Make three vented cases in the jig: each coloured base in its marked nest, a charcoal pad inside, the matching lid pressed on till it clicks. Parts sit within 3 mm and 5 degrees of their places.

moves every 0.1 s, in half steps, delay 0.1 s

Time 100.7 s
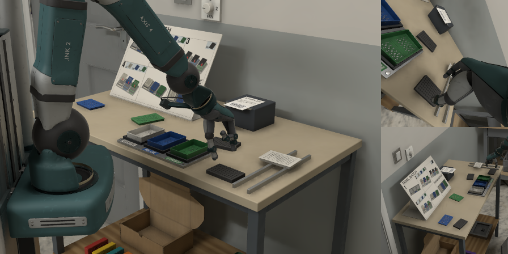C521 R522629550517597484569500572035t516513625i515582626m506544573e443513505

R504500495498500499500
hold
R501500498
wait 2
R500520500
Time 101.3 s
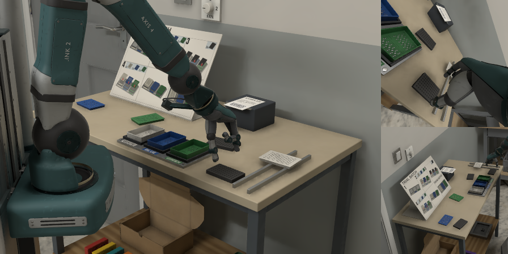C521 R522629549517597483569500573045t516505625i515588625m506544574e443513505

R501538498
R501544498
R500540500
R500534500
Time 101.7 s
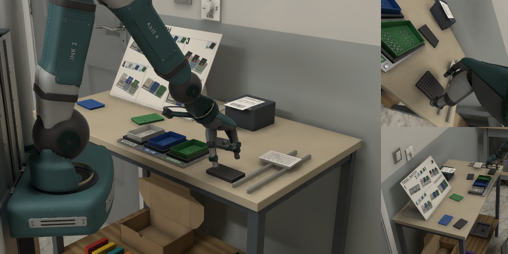C521 R523636549517597483569500572045t516505625i515588625m506544574e449514508

R500528500
R498516499
hold
hold
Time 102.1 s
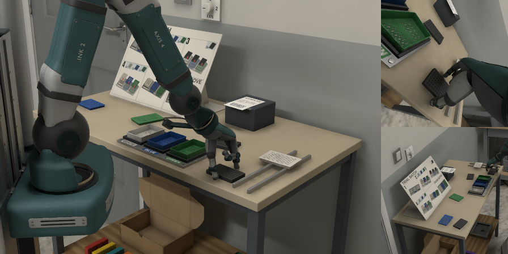C521 R523641549517597483569500573045t516505625i515588625m506544574e454516511

Rt500504500i500495500
hold
Ri500495500
Rt500503500i500495500
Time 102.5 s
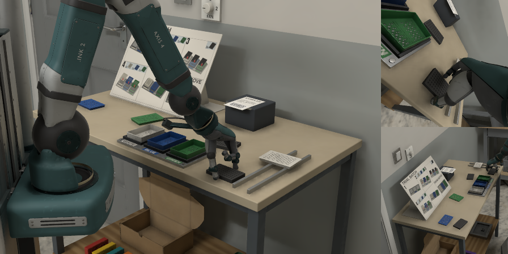C521 R523641549517597483569500573040t516508625i515584625m506544574e454516511

Rt500503500i500495500
Ri500495500
Rt500503500i500495500
Rt500503500i500495500
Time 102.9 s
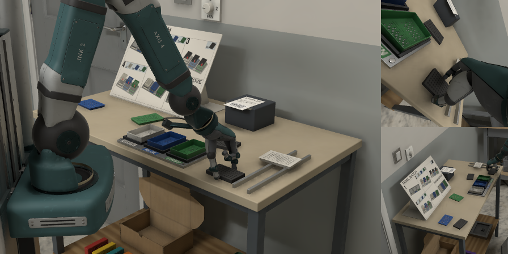C521 R523641549517597483569500573035t515511625i515578626m506544574e454516511

Rt500502500i500498500
Rt500505499i500496499m500500497
hold
Rt500506499i500494499m500500497
Rm500500497
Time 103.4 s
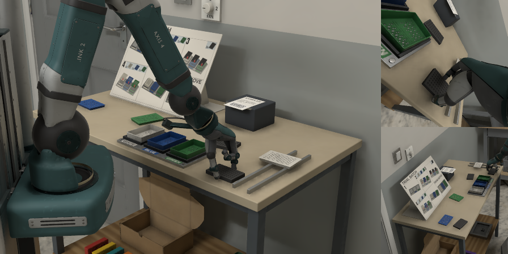C521 R523641549517597483569500573034t515512624i515577625m506544571e454516511

Rm500500497
Rm500500497
hold
R500498500m500500498
R500496500
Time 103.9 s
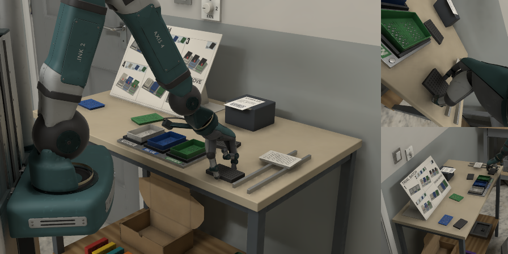C521 R523641549517597483569500573034t515512624i515577625m506544568e454516511

R500496500
hold
R500496500
R500492500
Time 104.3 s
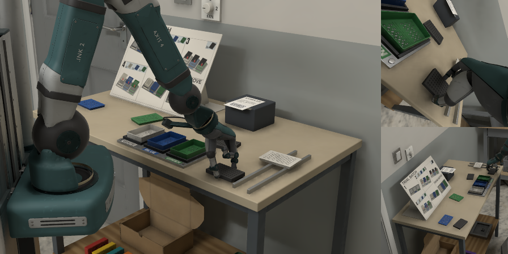C521 R523641549517597483569500573034t515512624i515577625m506544567e453516511

R500474500
R502460507
R508464535500494500500
R518478565500488500500
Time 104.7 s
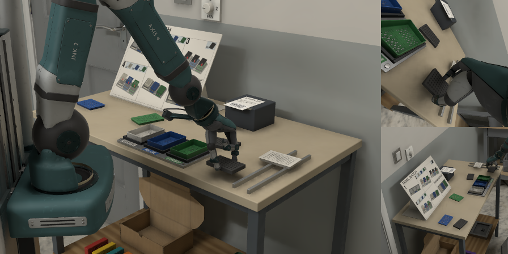C521 R523635550517597484568500573034t515512624i515577625m506544567e449514508

R524492583500486500500
R522502581500486500500
R514518560500490500500
R507534536500494500500
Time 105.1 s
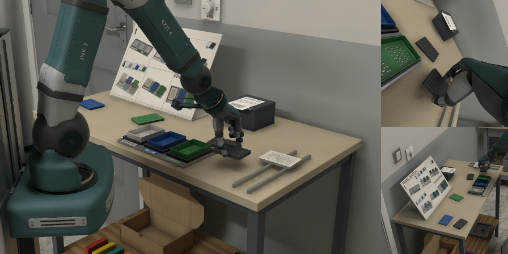C521 R528634566519597485561500580033t515512624i515577625m506544567e454516514

R502540517
R498534506
R497520500
hold
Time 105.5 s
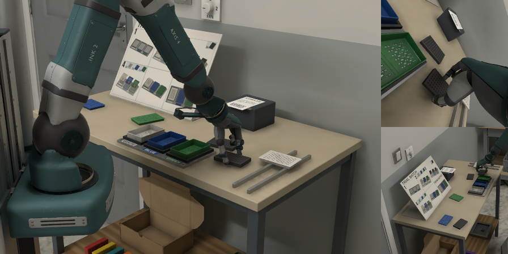C521 R529641570519597486559500581033t515512624i515577625m506544567e461520520

hold
hold
R499500502497492495500
R496500502493482487500
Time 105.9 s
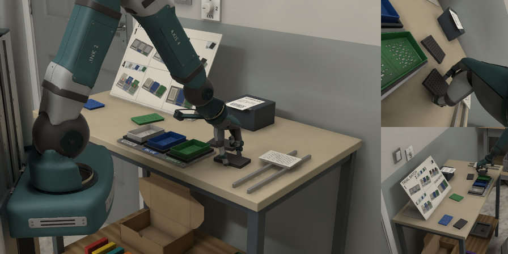C521 R529642570520597486559500581033t515512624i515577625m506544567e461520520

R496500502491476483500t499505500i501494500
R496502499488474480500
R496502499489472479500
R494502501490474477500
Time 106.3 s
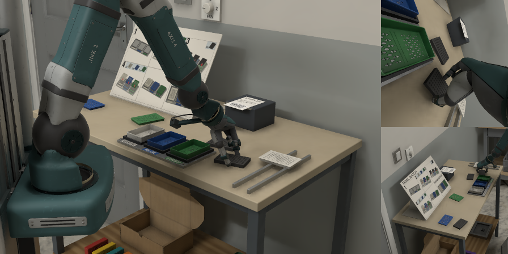C521 R528642570535592483543500590034t515512624i515577625m506544567e460520520

R496502499491474475500
R494504498491476473500
R494504498492476471500
R494504498494480472500
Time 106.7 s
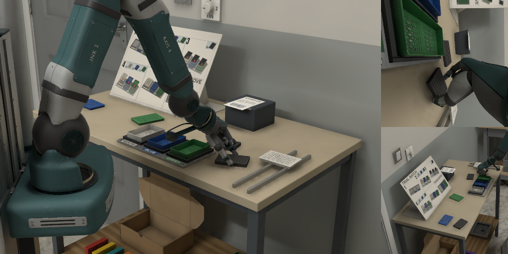C521 R528642570558580487523500597034t515512624i515577626m506544567e461520521

R496504499496484476500
R498502499496488482500
R498502499497494490500
R500500500498498496500
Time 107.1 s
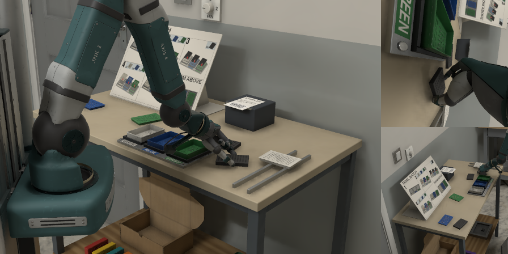C521 R528642570569571490514500599034t515512624i515577626m506544567e462521523

hold
hold
Rt500505500i500496500
R500498500t500502500i500499500
R500496500t500499500i500501500
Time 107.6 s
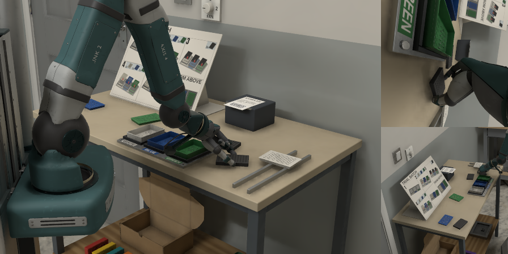C521 R528642570570571490513500599034t515512624i515577626m506544567e462521523

Rt500496500i500503500
R501498498t500494500i500505500
R501498498500500500500t500491500i500511500m500500503
Rt500496500i500509500m500500505
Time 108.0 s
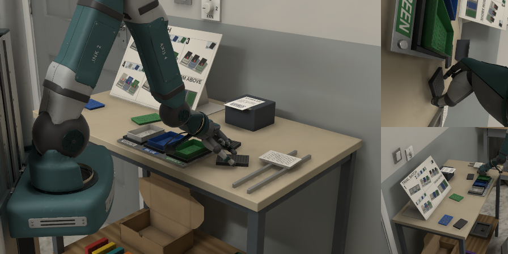C521 R528641570570571490513500599040t514507624i515581626m506544567e462521523

Rt501499500m500500506
hold
hold
R498476499t500501500m500500501
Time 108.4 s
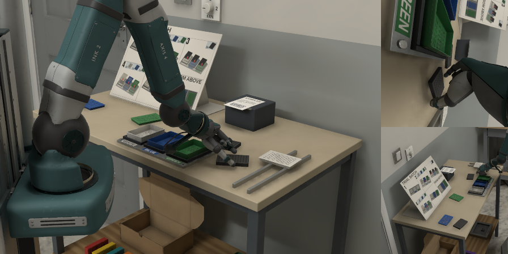C521 R528641570570571490513500599047t515504624i515589626m506544573e462521523

R498456499500502503500t500499500i500501500m500500501
R500460497503508512500
R504476498504514521500t500498500i500502500
R506486499506518525500
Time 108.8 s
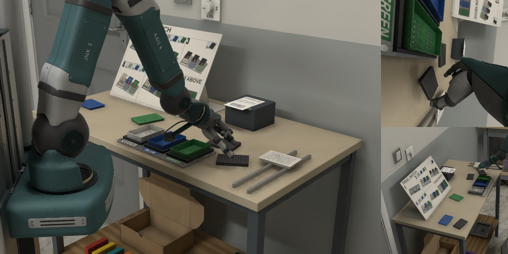C521 R528634569565575489517500599048t515504624i515589626m506544574e456518518

R504488498507520526500t500498500i500502500
R504490498507522526500
R505492497507524526500t500498500i500502500
R505494497509526525500t500498500
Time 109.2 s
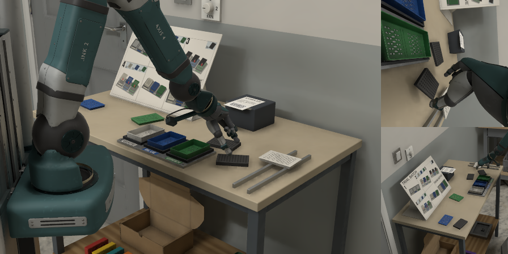C521 R528633569547587484532500595050t515502624i515591626m506544574e453516515

R505494497510526523500t500497500i500502500
R504496495511526521500t500498500
R502496497512526520500t500498500i500502500
R502496497512528520500
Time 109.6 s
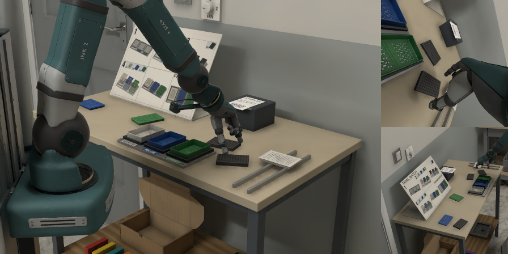C521 R528632568528595484551500586054t515500624i515593626m506544574e453516514

R504496495512528517500t500498500i500502500
R505498494513528516500
R504498495513528516500t500498500i500502500
R504498495514530514500
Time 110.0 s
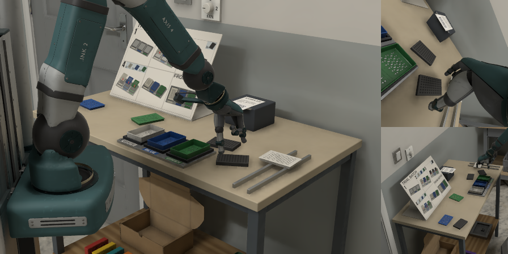C521 R528631567510599490570500572058t515497624i515596626m506544574e454516514

R504498495516530512500t500498500i500502500
R502498494516530512500t500499500
R502498494516530512500t500498500i500501500
R502498494517528511500t500499500
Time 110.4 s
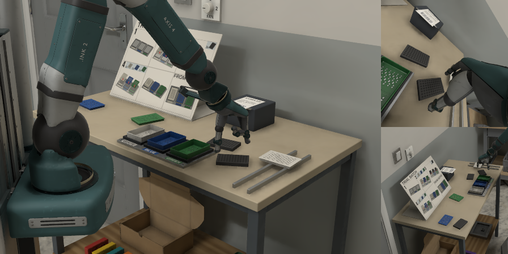C521 R528631567499600501584500554061t515495624i515598626m506544574e454516513

R501498493517528508500t500498500i500501500
R501498493518528509500t500499500
R501500493519530508500t500499500i500502500
R502500491519530508500t500499500
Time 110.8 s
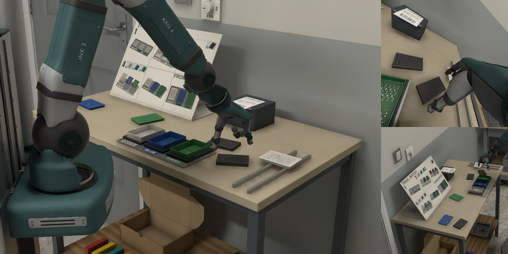C521 R528630566495599513593500537063t515494624i515599626m506544574e453516512

R502500491521528506500t500498500i500502500
R501500493522528505500
R499500492522526505500t500498500i500502499
R499498492523526503500
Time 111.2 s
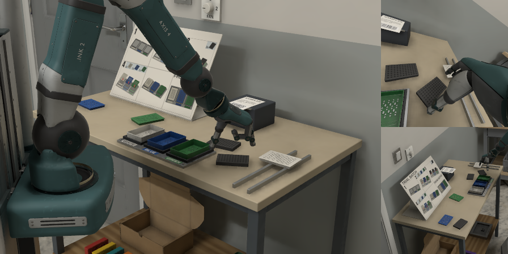C521 R528630565495595530599500515066t515492624i515601625m506544574e453516511

R499498492524526501500t500499500i500502500
R498500493526524500500t500499500
R498500493526524500500t500498500i500502500
R499502492524520499500
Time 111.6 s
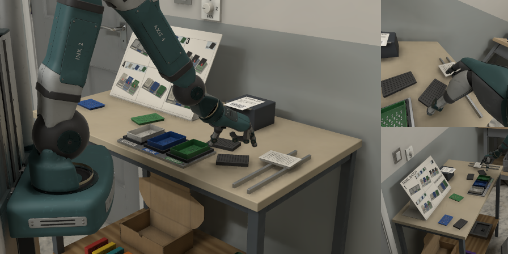C521 R528630565502588548600500496068t515490624i515603624m506544574e452515510

R498502493518516496500
R500500497511508499500
hold
hold
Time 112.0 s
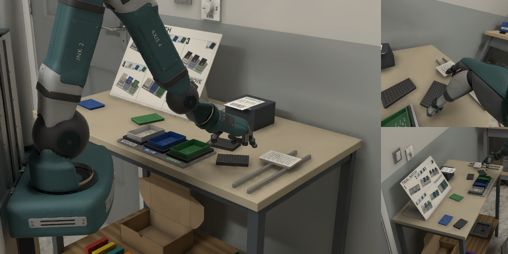C521 R528630564508582557599500487069t515489623i515602625m506544574e453515511

R500500500500500500500
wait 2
R501520498
R500540497500502500500
R501546498503502500500
R500542500
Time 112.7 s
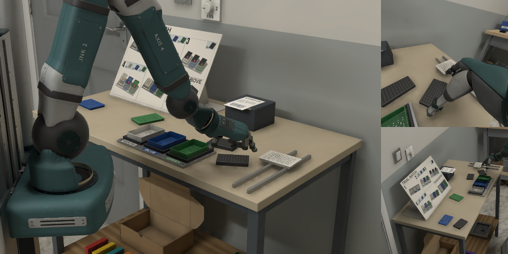C521 R528634564508582557599500486069t515489623i515602625m506544574e456517513

R498536499
R498528499
R501514498
R501504498
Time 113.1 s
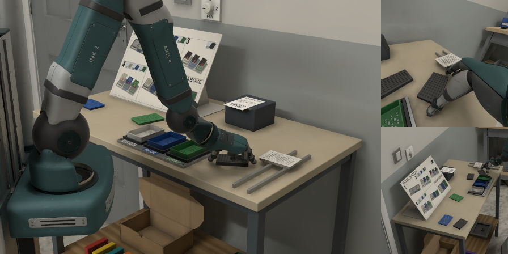C521 R528642564508581558599500486069t515489623i515602625m506544574e464520517

hold
Rt500507501i500495500
hold
Ri500496500
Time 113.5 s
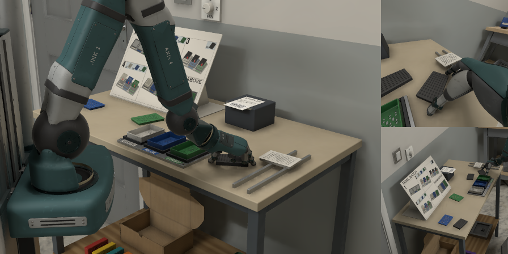C521 R528642564509581558599500486065t515492624i515598626m506544574e465521517

Rt500501501i500504499
Rt500503502i500502500m500500499
Rt500506502i500498500m500500497
hold
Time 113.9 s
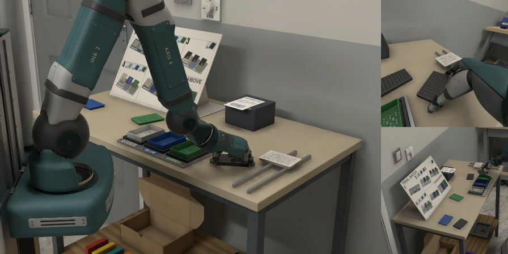C521 R528642564509581558599500486061t515495625i515598626m506544574e465521517

Rt500504501m500500497
Rt499505501i500496501m500500497
Rm500500497
R500500500t500505500m500500497
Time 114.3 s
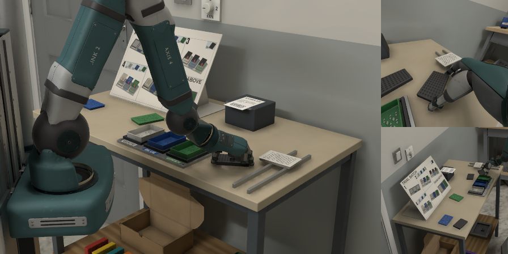C521 R528642564509581558599500486058t515497626i515596626m506544570e465521517

Rm500500497
R500498500m500500497
R501496498m500500497
Ri500495501m500501498
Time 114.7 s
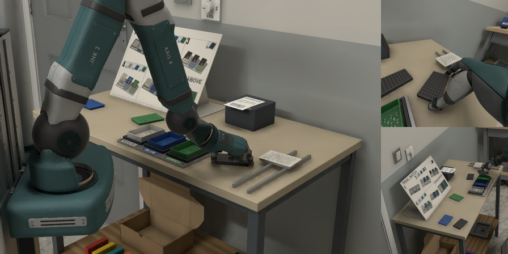C521 R528642564508581558599500486057t515498625i515596626m506544565e464520517

R500498500
R500496500
R500492500
R500474500
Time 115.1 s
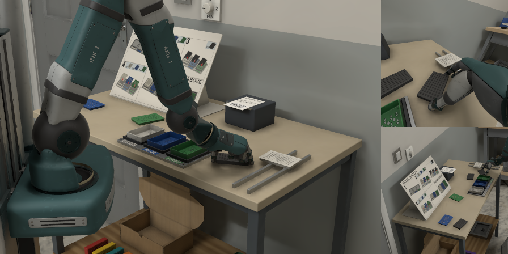C521 R528641564509581558599500486058t515497625i515596627m506545564e464520517

R499456502
R492440504494494501500
R485432509489488501500
R478446515482480501500
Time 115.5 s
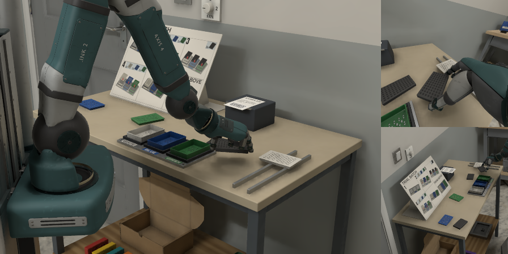C521 R527631564507582556599500489058t515497625i515596627m506545564e455516512

R472466519477474500500
R470480522477470500500
R470488522477470497500
R470492522479468494500
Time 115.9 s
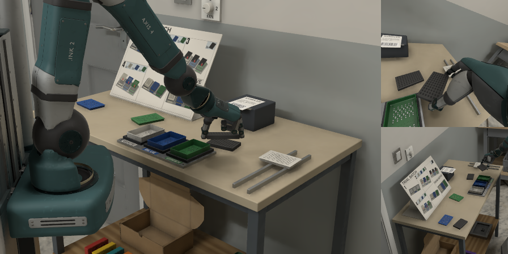C521 R521624567498591542600499508058t515497625i515596627m506545564e445514507

R471494520481470492500
R469496519481470492500
R469498519482468491500t499506501m500500499
R470500522482468491500
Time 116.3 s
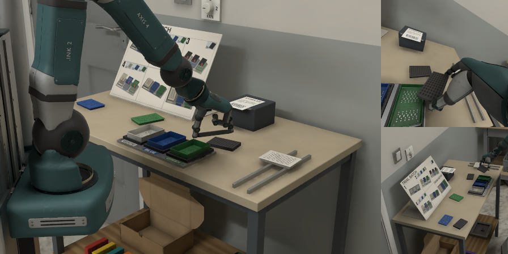C521 R514624571495596527595496532058t515497625i515596627m506545564e442513506

R471498520483468492500
R469496519483468492500
R469496519483468492500
R471496520482468494500
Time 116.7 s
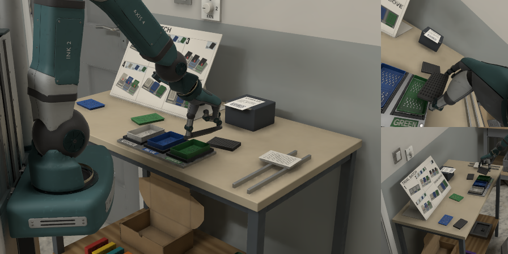C521 R508623574497599513584495554058t515498625i515596626m506545563e440513505

R472496519484470495500
R476496514487474494500
R483498512490480497500
R489500507494490498500t501505501
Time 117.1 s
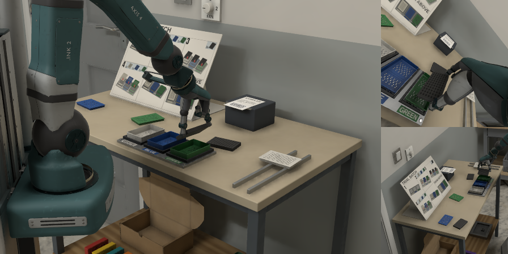C521 R504622576501600501570499571058t515498625i515596626m506545563e439513505

R495500503497496500500
hold
hold
hold
R497514500
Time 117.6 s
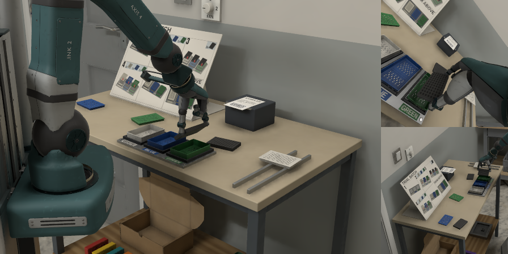C521 R503623577501600499568501573058t515498625i515596626m506545563e439513505

R497530500503502500500
R497534500
R497532500
R498528499
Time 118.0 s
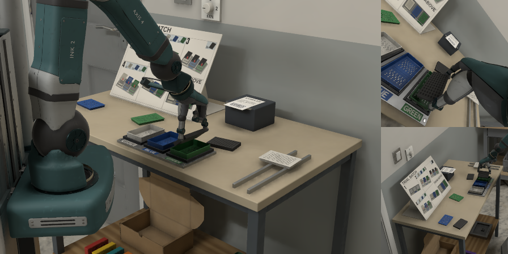C521 R502628577500600500569500573058t515498625i515596626m506545563e441513508

R500526500
R501520498
R501514498
R501508498
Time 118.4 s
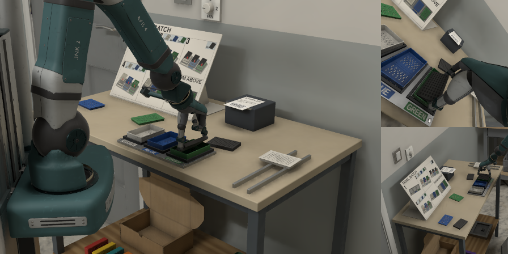C521 R502634577501600500569500573058t515498625i515596626m506545563e445514512

hold
hold
hold
Rt500503500i500498500
Rt499500500i500499500
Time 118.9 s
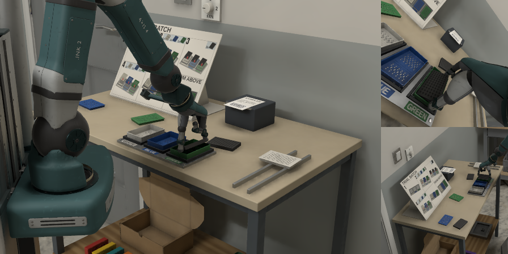C521 R502634577501600500569500573058t515498625i515596626m506545563e445514512

Rt500498500i500502500
Rt500496499i500504499
hold
Rt500496499i500503499m500499502
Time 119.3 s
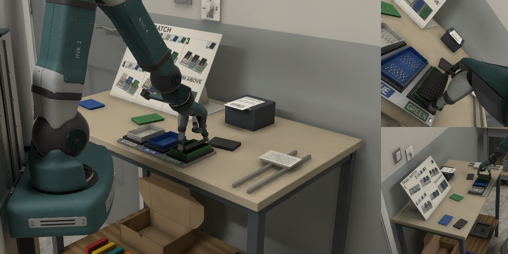C521 R502634577501600500569500573062t515495625i515599626m506545563e445514512

Rt500496499i500503499m500499506
Ri500503499
Rt500498500m500500506
Rt500498500i500502500m500500505
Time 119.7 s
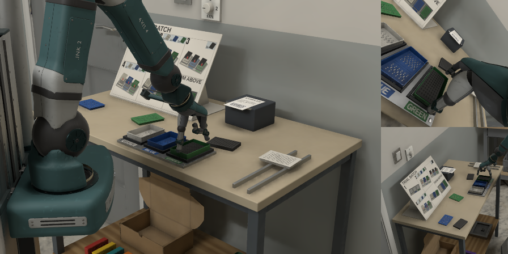C521 R502634577501600500569500573067t515491624i515602624m506543569e445514512

Rm500500504
Rm500500503
hold
hold
